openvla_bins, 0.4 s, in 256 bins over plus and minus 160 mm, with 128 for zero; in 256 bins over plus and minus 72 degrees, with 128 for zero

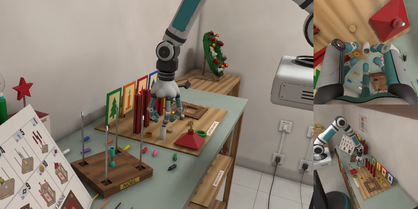R 25 49 1129, -6 94 34, -41 29 -87, 52, tips 0 -42 147, 30 -9 147, 18 25 147, -18 25 147, -30 -9 147. Base. Camera 526, 6 -94 -34

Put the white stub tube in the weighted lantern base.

129 127 129 128 128 128 58 128 134 126 120 131 124 123 122 124 133 122 124 136 131 124 128 128 128
